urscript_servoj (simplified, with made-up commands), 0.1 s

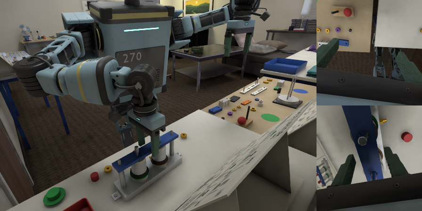R joints 87 36 -81 89 79 -91 -48, 508 -199 112, 0 0 -100, -98 -18 0, 56. L joints 125 60 -96 113 107 -99 54, 394 298 313, 0 0 -100, 0 -100 0, 110. Torso joints 504. Base. Camera 900 -379 462, -78 44 -45, 51 86 -4
right: servoj([1.5142, 0.6270, -1.4092, 1.5504, 1.3730, -1.5807, -0.8456])
right: rq_move(125)
left: servoj([2.1860, 1.0453, -1.6773, 1.9700, 1.8727, -1.7294, 0.9385])
left: rq_move(0)
set_torso([0.504])
set_base([0.000, 0.000, 0.0000])

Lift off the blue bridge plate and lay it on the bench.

right: rq_move(218)
